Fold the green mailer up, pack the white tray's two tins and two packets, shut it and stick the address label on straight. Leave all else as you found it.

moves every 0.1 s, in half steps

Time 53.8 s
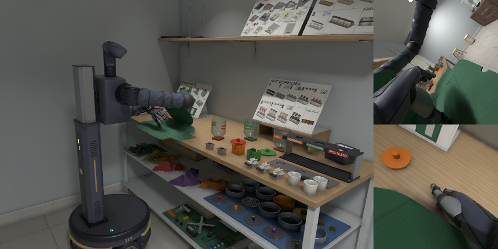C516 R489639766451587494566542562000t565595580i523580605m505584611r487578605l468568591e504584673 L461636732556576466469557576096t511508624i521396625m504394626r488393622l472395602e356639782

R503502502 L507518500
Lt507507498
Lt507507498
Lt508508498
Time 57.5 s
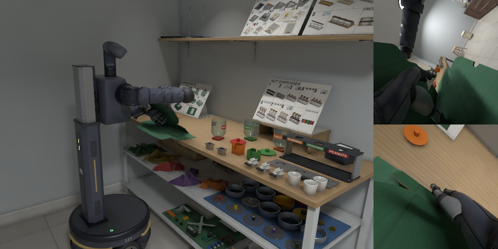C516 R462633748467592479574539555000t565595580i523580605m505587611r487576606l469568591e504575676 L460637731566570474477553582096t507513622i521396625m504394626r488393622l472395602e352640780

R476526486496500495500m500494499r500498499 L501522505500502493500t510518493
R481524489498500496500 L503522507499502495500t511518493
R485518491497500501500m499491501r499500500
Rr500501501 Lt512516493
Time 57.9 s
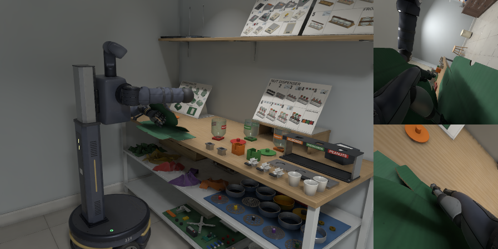C516 R460635746472594480576535555000t565595580i523580605m505589609r487576605l469568591e503576677 L460637731569568475480551583096t507513622i521396625m504394626r488393622l472395602e351640779

Rm500489502 Lt512516494
Rm500488502r500501501 Lt513516494
R488516493m500487502 L503520507496500500500t513516494
R490520494m500486502r500502501 L503522507497500498500t514515494
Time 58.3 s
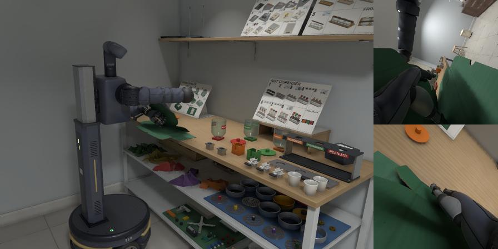C516 R460635746472594480576535555000t565595580i523580605m505589610r487576605l469568591e503576677 L460637731570567476480551584096t508513622i521396625m504394626r488393622l472395602e350640779

R488522493m500485502r500502501 L501522505499502497500
R488522493 L501522505499502497500t515515494
R486522492m500486502 L501522505498502496500t515515494
R485524491m500486503 L500522504499502495500t516515494
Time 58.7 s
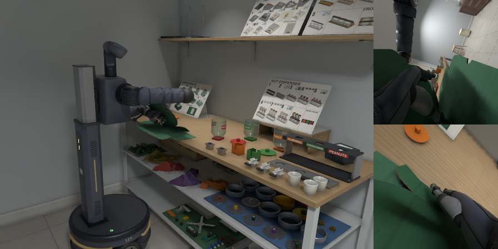C516 R461636747472594480576534555000t565595580i523580605m505586609r487578606l469568591e503576677 L459638730573565478482549585096t508512622i521396625m504394626r488393622l472395602e349641778

hold
R486522489 L503520507496500500500
Lt516514495
Rm500488504 Lt516514495
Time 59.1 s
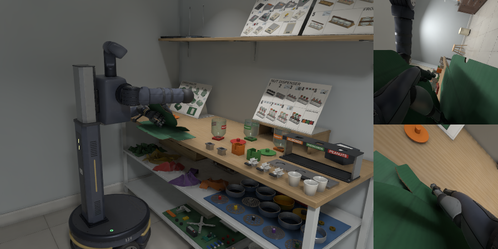C516 R461636747472594480576534555000t565595580i523580605m505584610r487578606l469568591e503576677 L459638730575563479483548586096t509512622i521396625m504394626r488393622l472395602e348641778

Lt517513495
R485522491 L503520507t517513495
hold
Lt518513495
hold
hold
Rm500490504
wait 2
Rm500491504
Lt517513495
hold
R484524488
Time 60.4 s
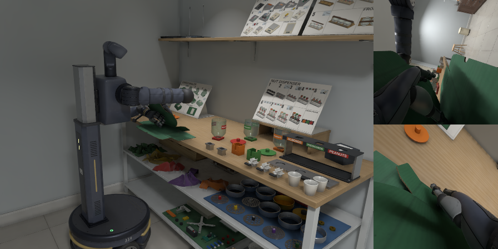C516 R461636747473594481576534555000t565595580i523580605m505584611r487578606l469568591e503576678 L459638731575563479483548586096t509511623i521396625m504394626r488393622l472395602e348641778

Rm501492504
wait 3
Rm500493504 Lt517512495
hold
R485524491
Lt516513496
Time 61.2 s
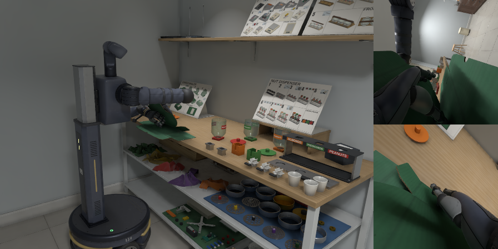C516 R461636747473594480576534555000t565595580i523580605m505583610r487578606l469568591e503576678 L459638731575563479484548586096t509511622i521396625m504394626r488393622l472395602e348641778

Rm500494504 Lt516512496
hold
hold
Rm500495505
hold
hold
R485526491
Rm500496505
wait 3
R486526489m500497506
hold
hold
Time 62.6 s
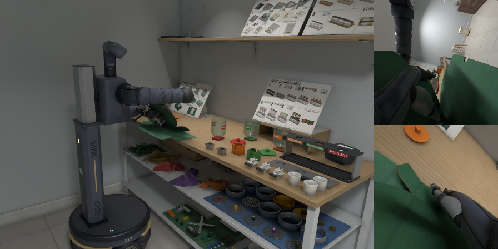C516 R461636747473594481576533555000t565595580i523580605m505584610r487578606l469568591e503577678 L459638731575563480483548586096t509511623i521396625m504394626r488393622l472395602e348641778

hold
Rm500498506
hold
Rm501498506
hold
Rm501498507
R485528491
Rm500499507
hold
hold
Lt517511496
hold
Rm500500507
hold
Rm501500508 Lt516511496
R487530490
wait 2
R485530491m500501508 Lt515510496
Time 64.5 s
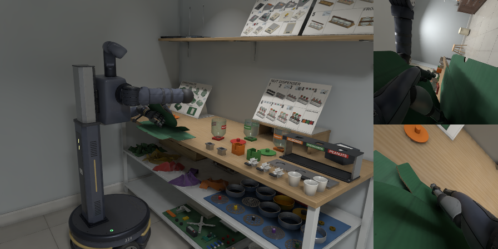C516 R461637747473594481577533555000t565595580i523580605m505584610r487578606l469568591e503577678 L459638731575563479484548586096t509511623i521396625m504394626r488393622l472395602e348641778

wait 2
Lt513510497
hold
Lt512509497
hold
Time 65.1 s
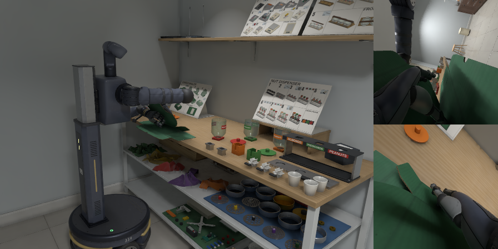C516 R461637747473595481577533555000t565595580i523580605m505584610r487578606l469568591e503577678 L459638731575563479484548586096t508510622i521396625m504394626r488393622l472395602e348641778

Rm501502508 Lt512508497
R486532489
hold
Lt511508498
Lt511507498
Lt512506498
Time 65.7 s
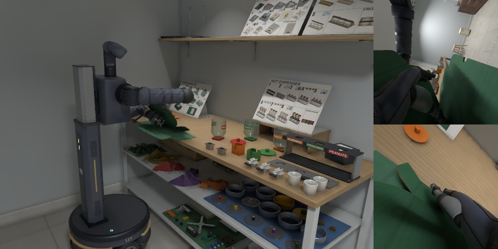C516 R461637747474595481577533555000t565595580i523580605m505584610r487578606l469568591e503577678 L459639731574563479484548586096t507510622i521396625m504394626r488393622l472395602e348641778

Lt513507498
R493516496493500512500 L504512505492500505500e502506489
R507488509491500515500m500503508 L506512506489500510500
R525470520492500516500 L505512508487502513500
